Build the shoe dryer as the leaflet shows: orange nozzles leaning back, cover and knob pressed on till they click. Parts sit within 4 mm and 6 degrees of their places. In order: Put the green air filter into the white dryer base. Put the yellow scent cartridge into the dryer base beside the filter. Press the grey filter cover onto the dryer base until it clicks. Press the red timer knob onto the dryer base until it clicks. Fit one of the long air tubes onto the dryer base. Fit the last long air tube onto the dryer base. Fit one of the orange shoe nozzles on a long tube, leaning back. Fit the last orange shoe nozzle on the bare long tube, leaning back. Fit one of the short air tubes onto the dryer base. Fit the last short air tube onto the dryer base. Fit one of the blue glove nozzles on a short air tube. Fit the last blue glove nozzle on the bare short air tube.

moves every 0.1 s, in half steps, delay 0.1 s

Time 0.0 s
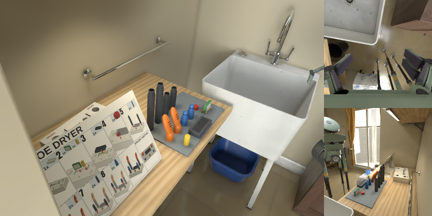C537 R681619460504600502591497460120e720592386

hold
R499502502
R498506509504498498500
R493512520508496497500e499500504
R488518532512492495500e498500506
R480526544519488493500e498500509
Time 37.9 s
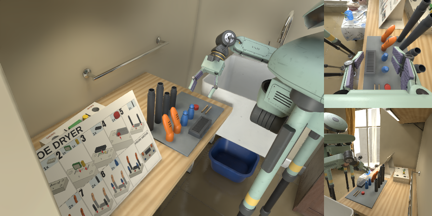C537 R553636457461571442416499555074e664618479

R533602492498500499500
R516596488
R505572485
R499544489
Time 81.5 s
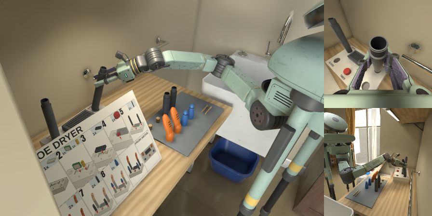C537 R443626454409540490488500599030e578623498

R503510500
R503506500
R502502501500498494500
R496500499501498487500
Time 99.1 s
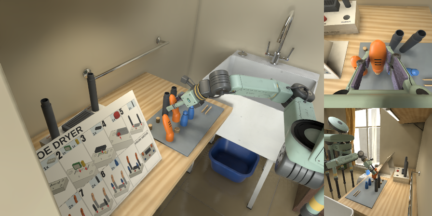C537 R518639447441571538554500584035e639621440

R429420527507498510500
R419426523507498510500
R414432519507496510500
R409436516507496510500
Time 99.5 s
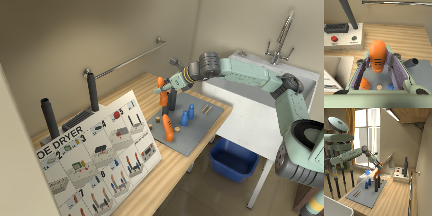C537 R501623452435565539552500586035e625613444

R409442511505498511500
R405444509505498511500
R401446507507496510500
R401452504507496510500
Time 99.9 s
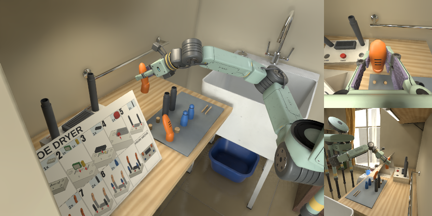C537 R482612454430560540550501587035e607607445

R399454501507498510500
R398458499506500508500
R395460499504498507500
R397462497503498508500
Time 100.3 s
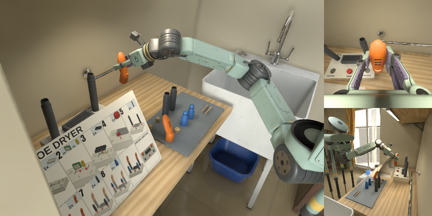C537 R461602454427555540548500587035e588602443

R397464495503498508500
R405472492504500507500
R412476492503500505500
R436486495
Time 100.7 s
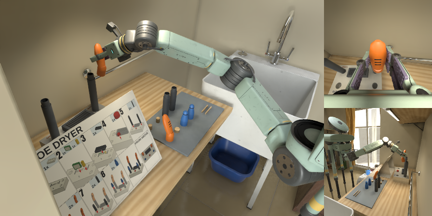C537 R440596453424552540548501588035e570598436

R462494497
R483500500501500502500
R496502501
hold
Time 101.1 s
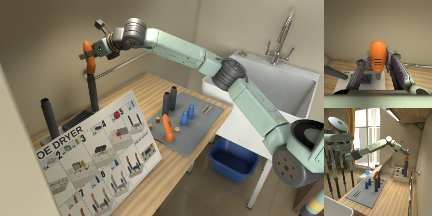C537 R435595452424551541548501588035e565598434

hold
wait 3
R504506499504500502500
R508514497506500506500
R506516498504500507500
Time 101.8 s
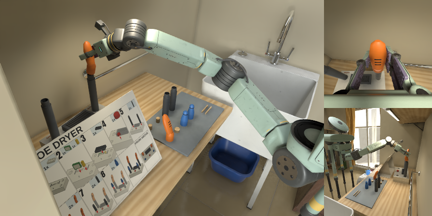C537 R436596452423549541548500588035e567599435

R501510502
R494506502
R489504505499500498500
R487506506497500492500
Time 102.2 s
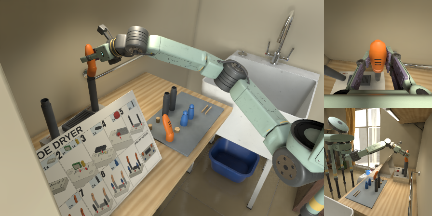C537 R436598452422547542547500588035e567600435

R488506508493500486500
R485508510487500477500
R484508508485500471500
R488504503491500480500
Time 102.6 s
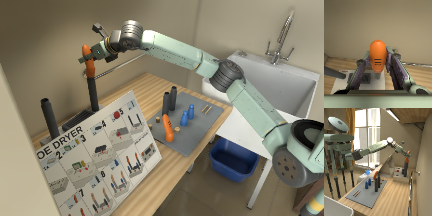C537 R433600454429559538547501588035e558597429

hold
R501500502500502500500
hold
hold
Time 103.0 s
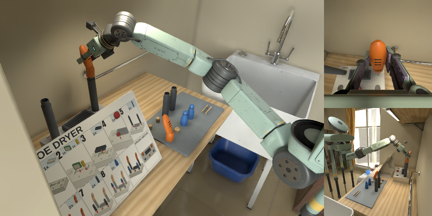C537 R432600455433564537548500588035e556596427

R491508504493500486500
R484516508485500474500
R488518503488500479500
R496514501
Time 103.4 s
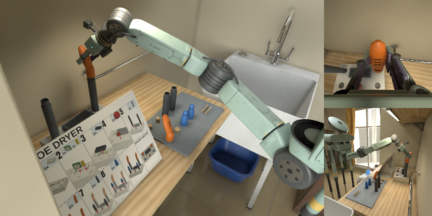C537 R429602456440574531548501588035e546593418

R501508502
R501506502500500500518
hold
hold
